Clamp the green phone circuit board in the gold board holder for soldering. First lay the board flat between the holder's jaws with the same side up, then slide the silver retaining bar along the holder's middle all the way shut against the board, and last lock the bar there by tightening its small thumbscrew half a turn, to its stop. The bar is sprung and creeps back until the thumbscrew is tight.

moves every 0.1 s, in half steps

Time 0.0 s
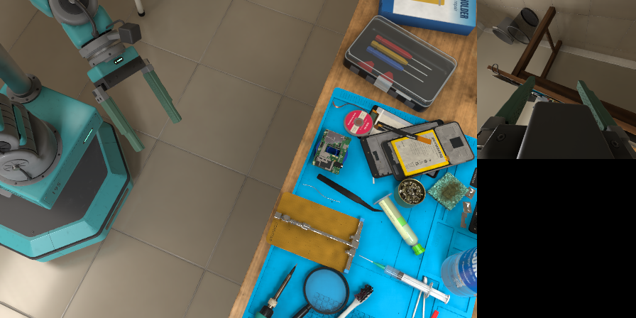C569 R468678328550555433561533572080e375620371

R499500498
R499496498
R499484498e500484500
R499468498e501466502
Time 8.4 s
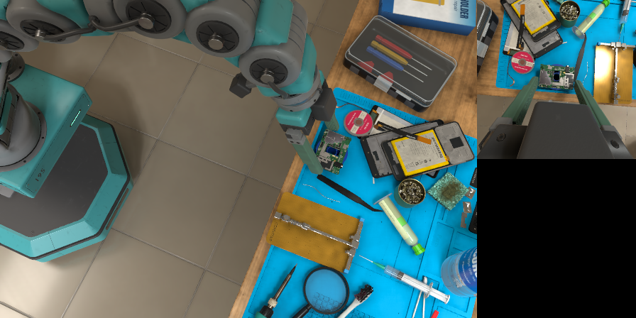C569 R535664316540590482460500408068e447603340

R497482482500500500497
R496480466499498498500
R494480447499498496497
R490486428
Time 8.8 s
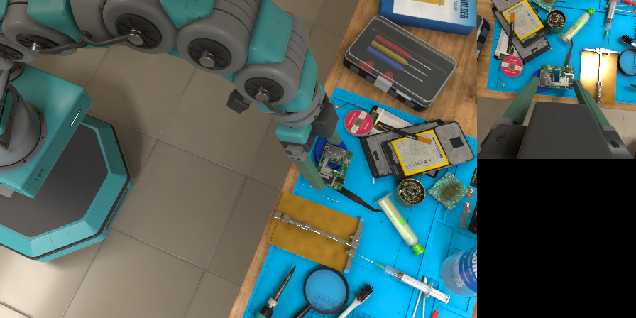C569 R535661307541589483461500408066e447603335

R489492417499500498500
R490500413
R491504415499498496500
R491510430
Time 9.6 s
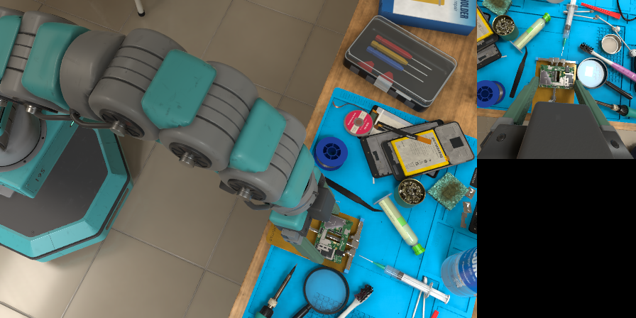C569 R533665282543588482462500407066e447608319

hold
hold
hold
R500498500
R502498501
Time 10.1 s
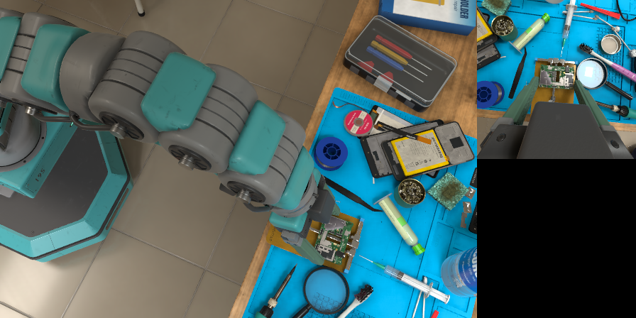C569 R533665282544588483462500407066e447608319

R504500499
R503502497
R501502498
hold
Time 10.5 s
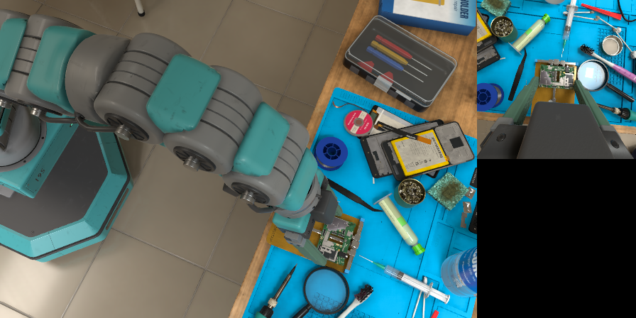C569 R534666282543588483462500407066e448609319

R500500500
hold
hold
R498498499
R498498499500500500506
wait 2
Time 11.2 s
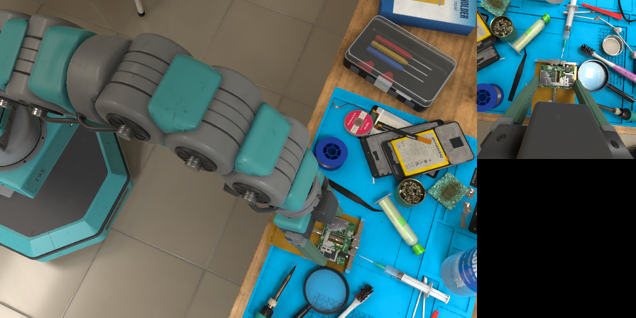C569 R535666282543588482462500407066e449609319

hold
hold
hold
R498494499
R498492499500498500500
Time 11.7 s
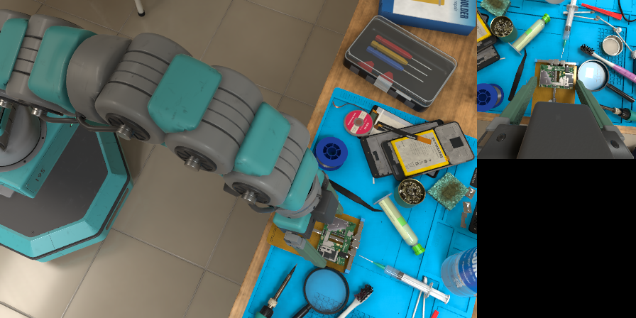C569 R534666282543588482462500407072e448609319

R496490501500492500500
R495490504500486500500
R491488505501478502500
R485486507501472502500
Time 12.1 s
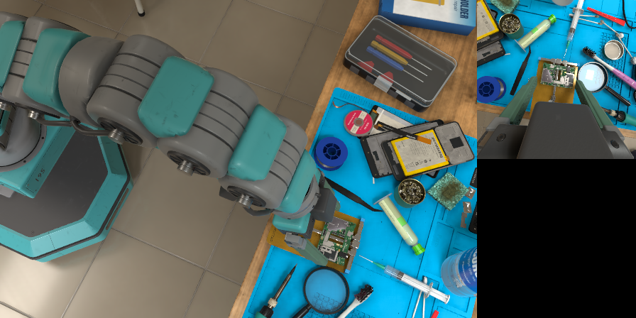C569 R534664283544589487472500404072e448609318

R478488509501470502500
R472488513499470502500
R472492513499468502500
R472496513501468502500
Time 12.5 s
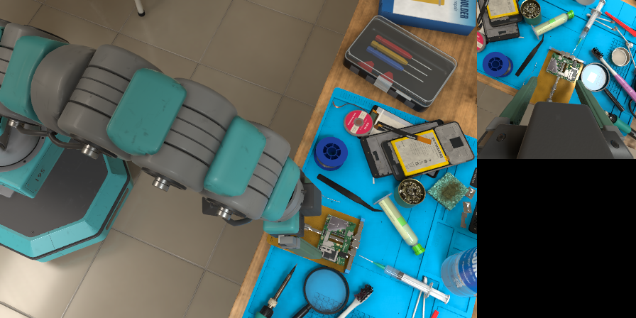C569 R528662285545589497496499400072e443607314

R470500511501468502500
R470502511501468502500
R472504511501466504500
R476506511501468504500
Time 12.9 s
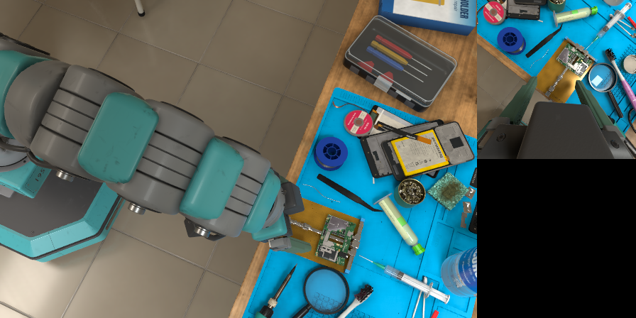C569 R522663288542590508521499402072e439607310

R483506507501472502500
R487506504501476502500
R492506502501484502500
R498506501500490500500
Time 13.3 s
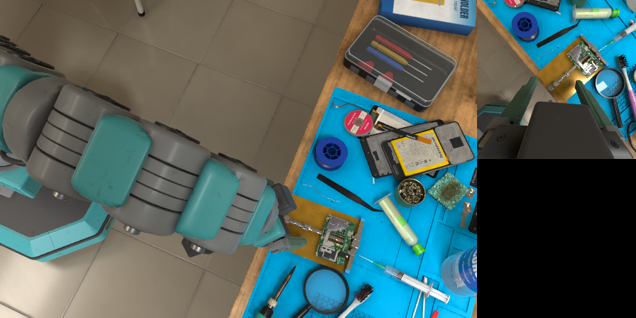C569 R520664289539591516538500407072e440609308

hold
hold
hold
R498498501501500502495
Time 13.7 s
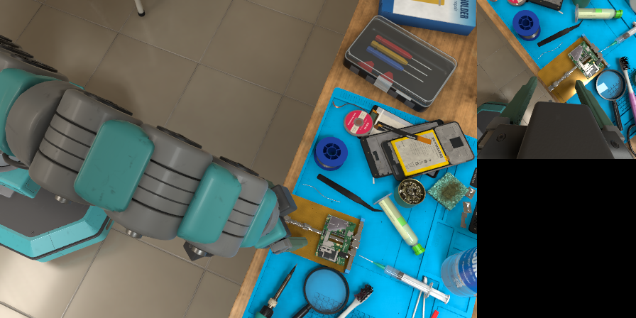C569 R520665289539591516540499408072e440610308

hold
hold
R496496501499500498495
R498498501499500498495
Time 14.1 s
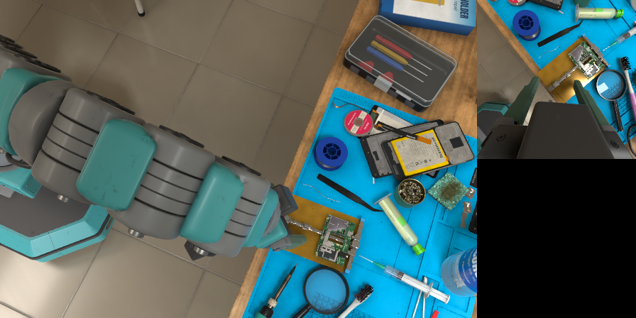C569 R520665289539591516540500408065e441610308

R498498499500500500495
R499500498500500500495
R498498501500500500495
R498498501500500500495
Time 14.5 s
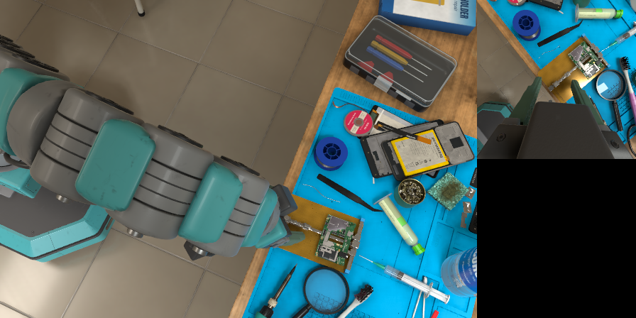C569 R520665289539591516540500408055e441610308

R498498501500500500495
R498498501500500500495
R498498499500500500495
R498498499500500500495
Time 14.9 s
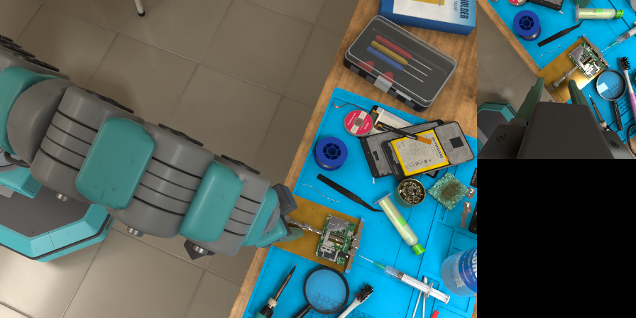C569 R520665289539591516540500408045e441610308

R498498501502500499495
R498498501502500499495
R498498499500500500495
R498498501500500500495
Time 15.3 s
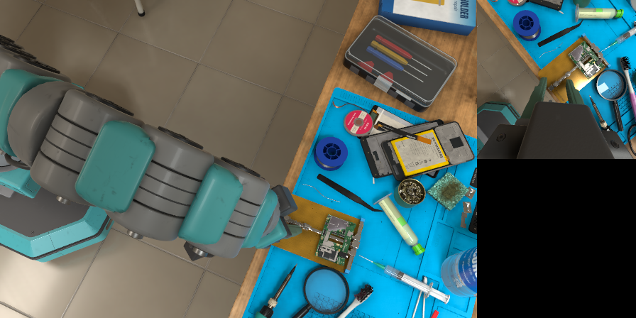C569 R520665289539591517540500408035e441610308

R498498501500500500495
R498498501500500500495
R498498499500500500495
R498498499500500500495
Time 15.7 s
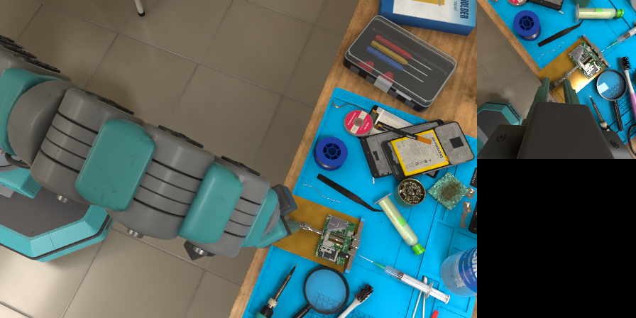C569 R520665289538591517540500408025e441610308

R498498501499500498495
R498498501499500498495
R498498499500500500495
R499500498500500500495
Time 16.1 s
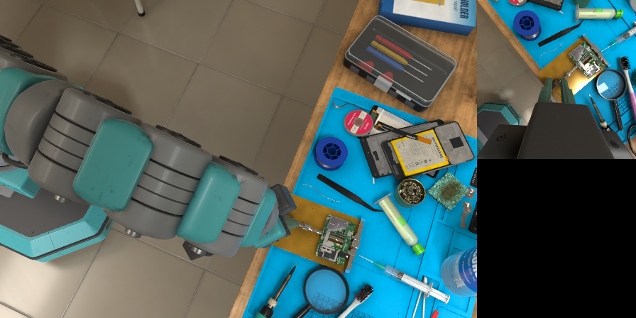C569 R520665289539591517540500408015e441610308

R500500500500500500495
R498498501500500500496
hold
R498498501500500500497
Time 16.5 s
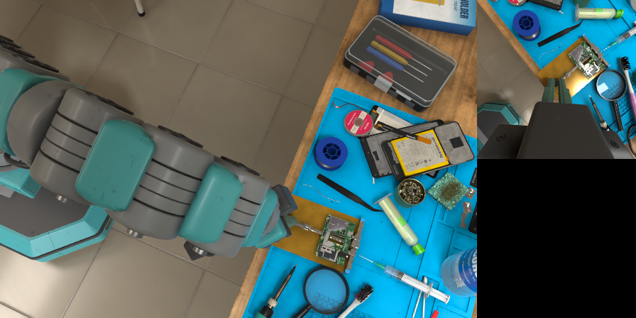C569 R520665289539591517540500408007e441610308

hold
hold
hold
R499498498e511512503
R503500497500500500504e520516502
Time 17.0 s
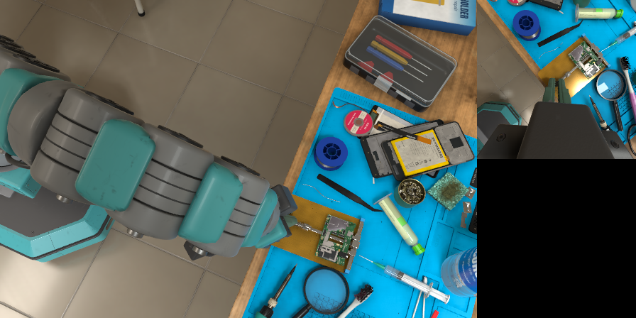C569 R520665289539591517540500408005e441611308

R509502495e523514499
R515504493500500500500e526514496
R517504493e525514494
R515504493e524514495
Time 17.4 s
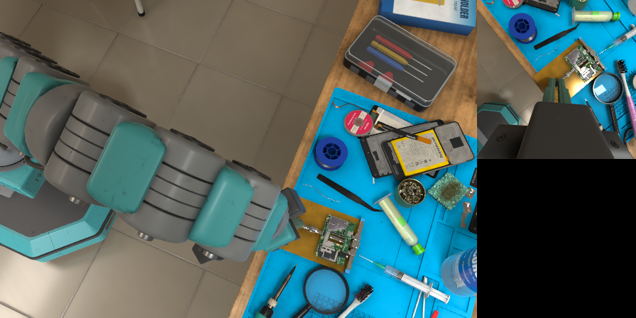C569 R523665288538591517540500408005e446613308

R511506495
R509506495
R505506496500504500500
R503504497500512500500
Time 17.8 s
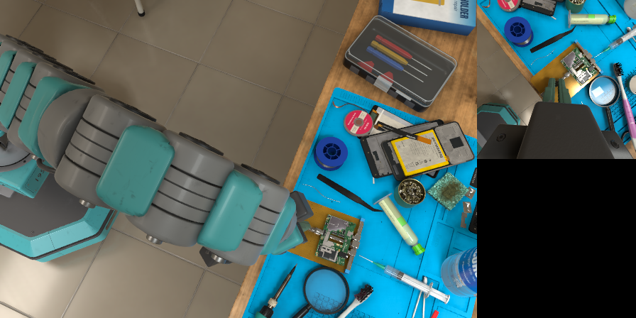C569 R525665287539591517539500408005e449615308

R501504498500522500500
R499504498501534502500
R499504498500542500500
R499504498500548500500
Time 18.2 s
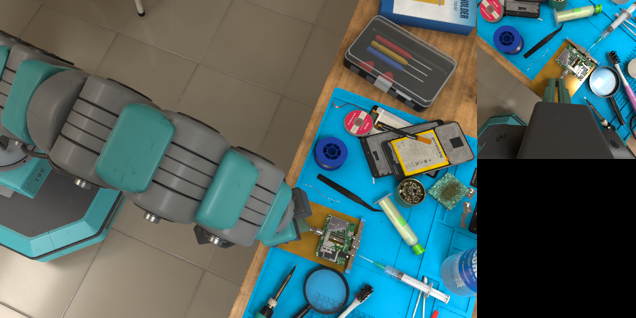C569 R525665287541591507516500401005e444610311

R499504498500554500500
R499504498500556500500
R499504498500554500500
R499504498502552499500
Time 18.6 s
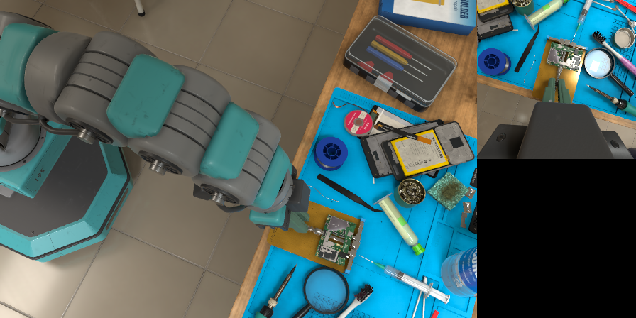C569 R525665287540591489475499403005e441605318

R499504498502554499500
R499504498502554499500
R499504498502554499500
R499504498500554500500
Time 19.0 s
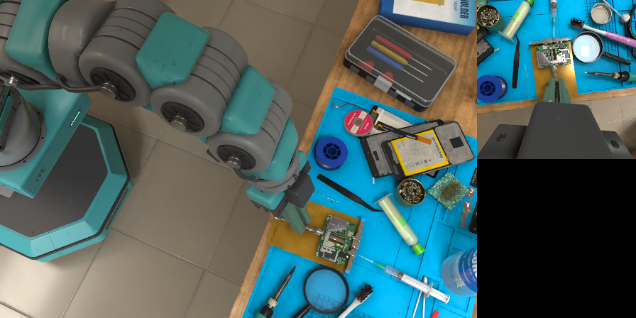C569 R524665286533591474439499421005e445604326

R498504499500554500500
R496504501502554499500
R496504501502554499500
R498504501501554498500
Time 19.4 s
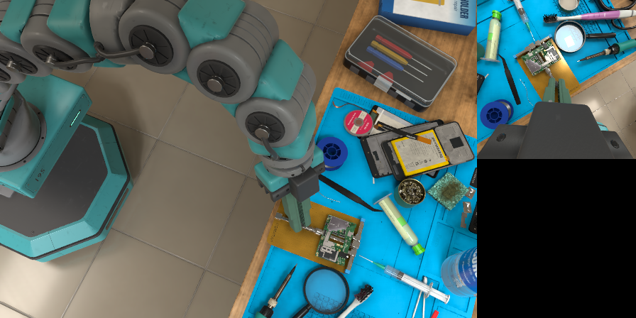C569 R524665286519591462412499452005e454607333

R498504501501548498500
R496504501502540499500
R498504501502530499500
R498504501502520499500
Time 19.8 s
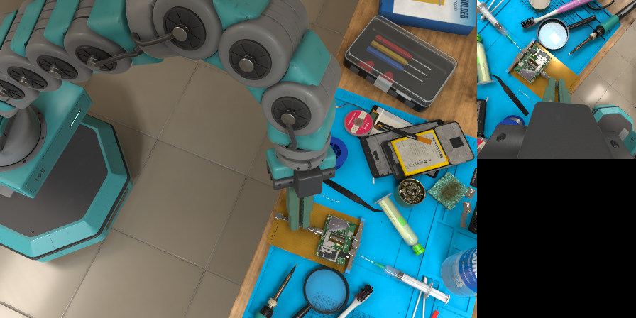C569 R523665286508591458402500481005e462613335

R500504500500510500500
R498500501500504500500
hold
hold
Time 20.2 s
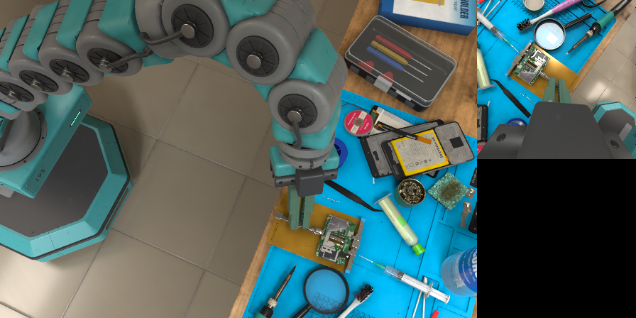C569 R523665286505590458401499486005e464614336

R500500500502500499513
hold
hold
hold
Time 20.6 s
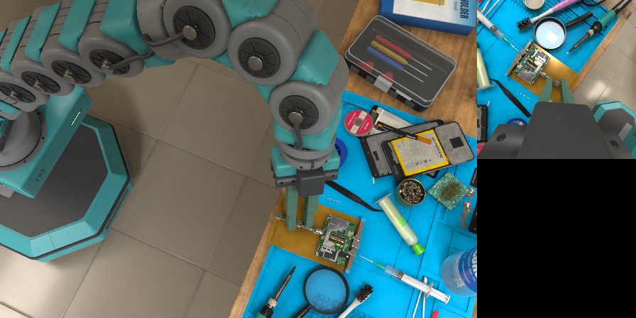C569 R524665286505591458401499486018e464614336

hold
hold
R498494499500492500500
R499494498500480500500
